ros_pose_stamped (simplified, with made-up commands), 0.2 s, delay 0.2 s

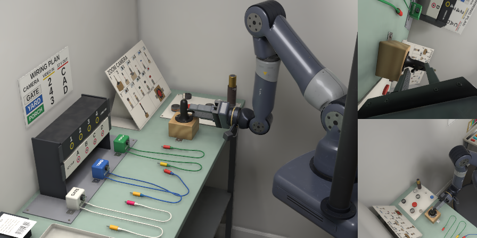R 533 159 87, 82 57 0, -33 48 81, 40. Camera -671 1115 912, 70 -52 -49, -60 -80 0
pose: {position: {x: 0.5330, y: 0.1591, z: 0.0870}, orientation: {x: 0.121, y: 0.696, z: 0.494, w: 0.507}}
gripper: {position: 0.0397}

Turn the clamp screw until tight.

pose: {position: {x: 0.5331, y: 0.1594, z: 0.0866}, orientation: {x: 0.073, y: 0.703, z: 0.458, w: 0.539}}
gripper: {position: 0.0258}
